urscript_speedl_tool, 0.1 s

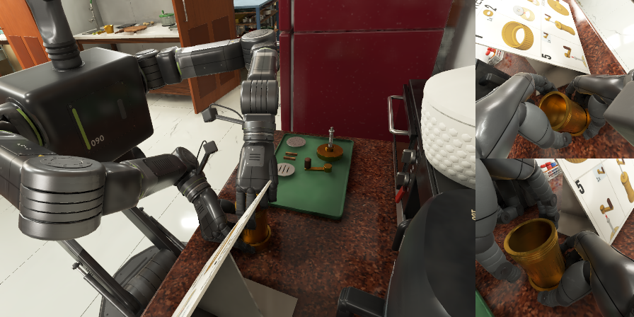R -24 498 429, 76 65 -4, -5 0 -100, 47, tips 15 4 125, 15 87 125, 6 45 62, -10 43 56, -22 42 51. L -15 423 432, -1 100 0, 18 0 98, 69, tips 15 -4 124, 24 -89 125, 6 -89 126, -10 -41 63, -22 -40 56. Base. Camera 513, -6 57 82, 99 10 0

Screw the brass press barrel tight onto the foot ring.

speedl(in_tool([0.000, 0.000, 0.000, 0.00, 0.00, 0.00]), a=5) # right
rq_move(170) # right
set_thumb([0.000, 0.000, 0.000]) # right
set_index([0.000, 0.000, 0.000]) # right
set_middle([0.000, 0.000, 0.000]) # right
set_ring([0.000, 0.000, 0.000]) # right
set_little([0.000, 0.000, 0.000]) # right
speedl(in_tool([0.000, 0.004, 0.004, 0.00, 0.01, -1.46]), a=5) # left
rq_move(73) # left
set_thumb([-0.002, -0.012, 0.000]) # left
set_index([0.000, 0.000, 0.000]) # left
set_middle([0.000, 0.000, 0.000]) # left
set_ring([0.000, 0.000, 0.000]) # left
set_little([0.000, 0.000, 0.000]) # left
set_base([0.000, 0.000, 0.00])
